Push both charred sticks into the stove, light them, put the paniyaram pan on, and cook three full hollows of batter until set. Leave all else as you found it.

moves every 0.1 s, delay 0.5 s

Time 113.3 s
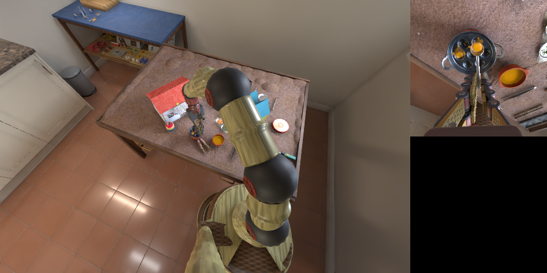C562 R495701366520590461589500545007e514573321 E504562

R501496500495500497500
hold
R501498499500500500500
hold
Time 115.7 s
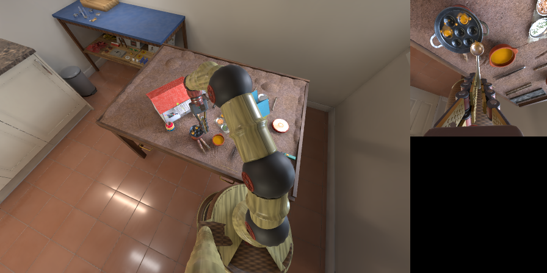C562 R508692362523586454589500545007e523565318 E504562

R504524499
R500520501
R500519500
R500517500
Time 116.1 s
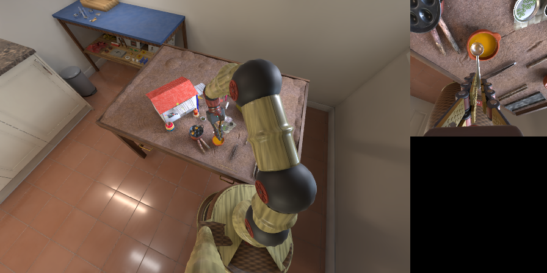C562 R527700355520590460590500545007e531562315 E504562

R500515499
R500509499
hold
R501498499
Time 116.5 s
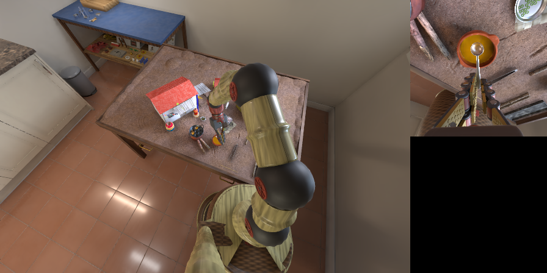C562 R529711354521590461589499545007e531567318 E504562

R501498498501500501500
R502498497506500503500
R503499495512500506500
R505498493519500509500
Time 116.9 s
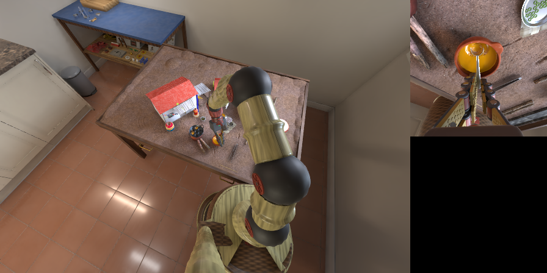C562 R528717354520590461589499545007e530570320 E504562

R506498491524501512500
R505498492523500511500
R503498494517500508500
R501499497509500504500
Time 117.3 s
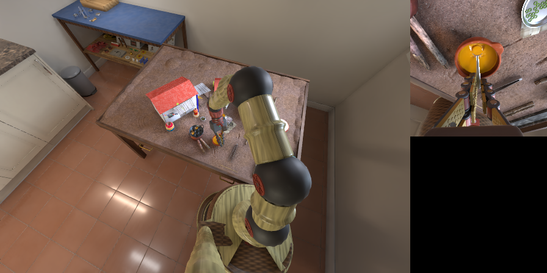C562 R529717353518592466589499545007e532566316 E504562

hold
hold
R501498499
hold
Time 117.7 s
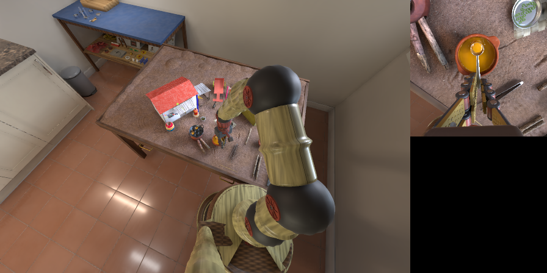C562 R530717352504600496589498545007e538557303 E504562

hold
R501498498
hold
R501498499
